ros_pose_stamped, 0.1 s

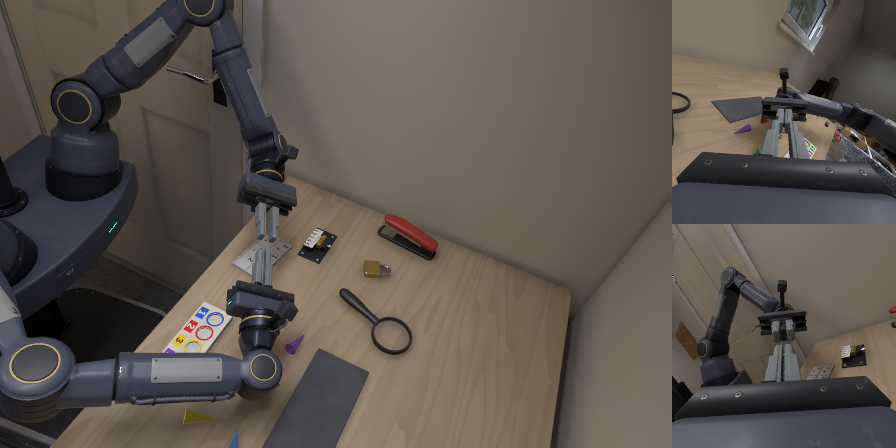R 552 13 150, -36 92 16, 82 39 -42, 2. L 542 55 170, 38 -91 -15, -82 -41 40, 12. Camera 780 -573 880, -12 70 -70, 95 30 13
right_pose: {position: {x: 0.5515, y: 0.0133, z: 0.1504}, orientation: {x: -0.473, y: -0.442, z: -0.283, w: 0.708}}
right_gripper: {position: 0.0023}
left_pose: {position: {x: 0.5416, y: 0.0552, z: 0.1701}, orientation: {x: 0.705, y: -0.280, z: 0.457, w: 0.465}}
left_gripper: {position: 0.0124}

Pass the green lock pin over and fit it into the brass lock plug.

right_pose: {position: {x: 0.5526, y: 0.0130, z: 0.1520}, orientation: {x: -0.465, y: -0.441, z: -0.283, w: 0.713}}
right_gripper: {position: 0.0041}
left_pose: {position: {x: 0.5424, y: 0.0523, z: 0.1696}, orientation: {x: 0.707, y: -0.277, z: 0.451, w: 0.468}}
